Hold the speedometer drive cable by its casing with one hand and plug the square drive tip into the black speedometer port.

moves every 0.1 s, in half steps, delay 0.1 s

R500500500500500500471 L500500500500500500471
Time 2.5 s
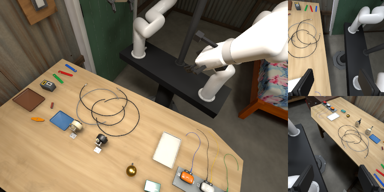C554 R480611479523568431408493462089e555610560 L559606378459575552561480577089e651584423

R493508486 L488508504
R482520464503498501500 L473522509
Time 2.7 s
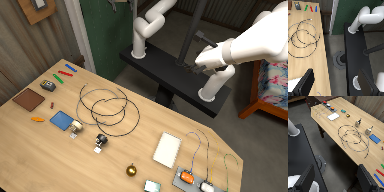C554 R480611479523568431408493462080e554610560 L559606378459575552561480577083e651584423

R469536437505496502500 L453538517498500501500
R460546420506494504500 L440550523
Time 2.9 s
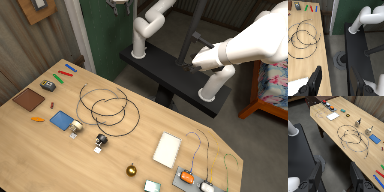C554 R478613474524569432408493461060e553609560 L555609379459575552561480577060e650584423

R454552409506494504500 L431554528496500502500
R451556404506494504500e444442461 L427562528496500500500
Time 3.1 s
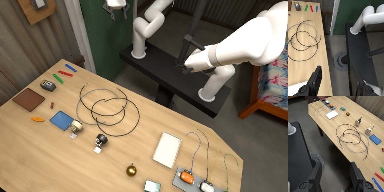C554 R474618466524571434409493459060e549604558 L549613382459575551561481577060e650584423

R451556404507496505500 L429560527
R451556404507496505500 L428560525496500502500
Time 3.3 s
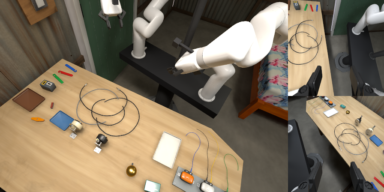C554 R469623456525573436410493457060e543598554 L542620384460576551561482577060e648583422

R452556405505494506500 L428560525496498502500
R451556406505494506500 L427560528495498503500
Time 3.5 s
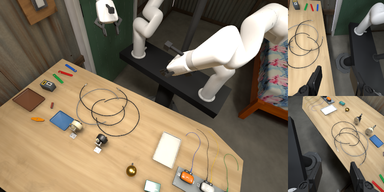C554 R464629447525575439411493455060e536592549 L535625387459576550562483577060e645583421

R452558405507494505500 L430562526
R452558405507494505500 L429562524496500502500
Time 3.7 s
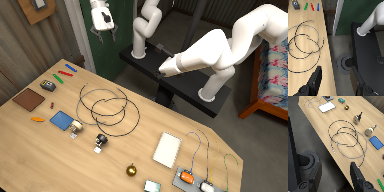C554 R460634438526577442412493452060e528587543 L528631389459577549561484577060e641582421

R452560405507494505500 L429566527496500502500
R451558406507494505500 L427562528495500503500
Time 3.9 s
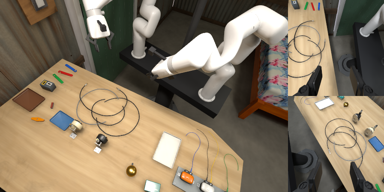C554 R455640428526579445414493450060e520584536 L521638392459577548562484577060e637582420

R451558408508494507500 L430562526495498503500
R452560405508492507500 L429564524495498503500
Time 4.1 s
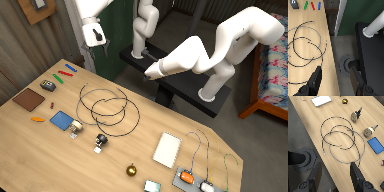C554 R451646419526581448415493447060e511582528 L514644394459578547562486577060e632582419

R453562407510492506500 L430566526495498503500
R451562408510492506500 L429566524495498503500
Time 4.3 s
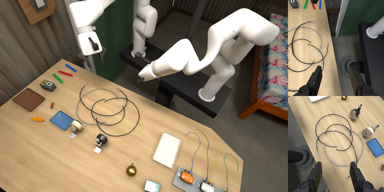C554 R446652410526583451417493444060e503583520 L507650397458579546561488578060e627583418

R453564412511490508500 L432568525495500503500
R453564412512490510500 L432570525493500504500
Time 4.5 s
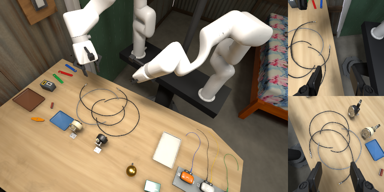C554 R442659401526585455419494442060e494585511 L500657399458579544561489578060e621584417

R453570412513488509500 L433572523493500504500
R456574417515488508500 L435578526493500504500
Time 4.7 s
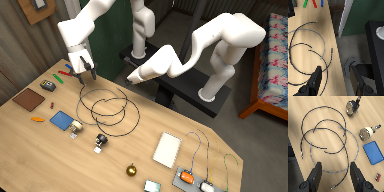C554 R437665392525588460422495438060e486589502 L493664401457580543562491578060e614586417

R457578423517486512500 L438580520491498504500
R461582428521482514500 L443586520490498503500
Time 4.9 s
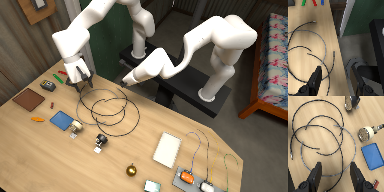C554 R433672384525591466425496434060e479596493 L487672404457580541562493578060e607588416

R471576443521482514500 L457576517490498503500
R482560469519484511500 L473562509491500504500
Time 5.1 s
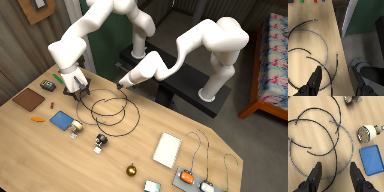C554 R429681377522594475430498429060e474605484 L481680406456581538562496579060e601591416

R491532491511490508500 L489532501
R496512496504496504500 L496516500
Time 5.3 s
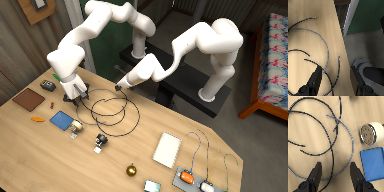C554 R428686374520596482433500426060e472614477 L479686406455582536562499578060e597593416

R500506500 L500504500498498501500
hold
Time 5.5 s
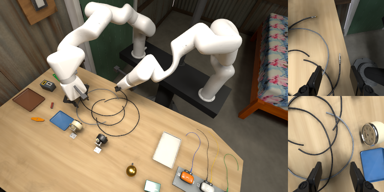C554 R428687374520597483434500425060e472616475 L479687406455582536562500579060e596594416

hold
hold
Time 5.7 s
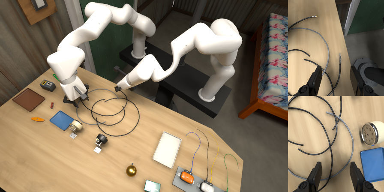C554 R428687374519597483434500425060e472616475 L479687406455582535561500579060e596594416

R500504500500500500464 L498502501500500500464
R502518504 L497518508
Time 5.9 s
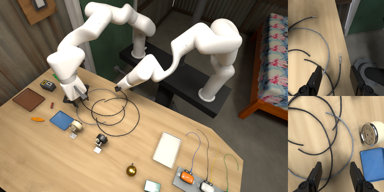C554 R428687374519597483434500425060e472616475 L479687406455582535561500579060e596594416

R504536507500502500500 L493536517
R505550511 L493548521e475516508
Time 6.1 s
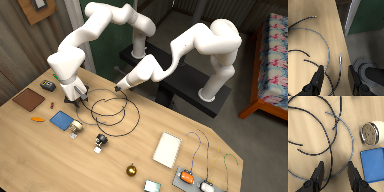C554 R428689374519597483434500425042e472616475 L479689407454582535561500579044e596594416

R504548509500502500500 L490546521
R504544509500502500500 L489542519
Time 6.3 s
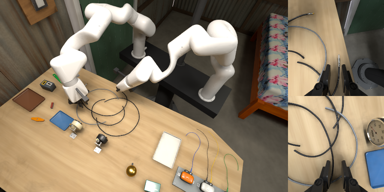C554 R428694375519597483433500426024e472615476 L478694409455582535562500579024e593596416

R504542507 L491542518
R503534505500502500500 L495532516
